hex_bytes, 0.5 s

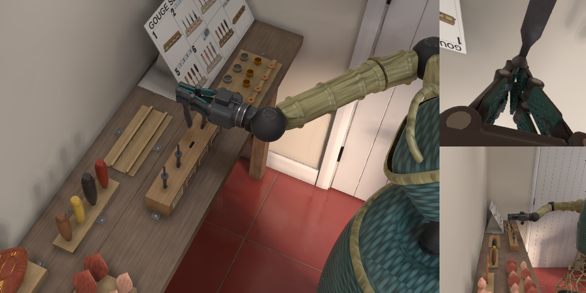R -51 1266 1067, -91 3 42, -42 -1 -91, 5. Base. Camera 1497, 3 81 58, 100 -3 0

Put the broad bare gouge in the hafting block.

94C9036327FE5617E9FFF800800800
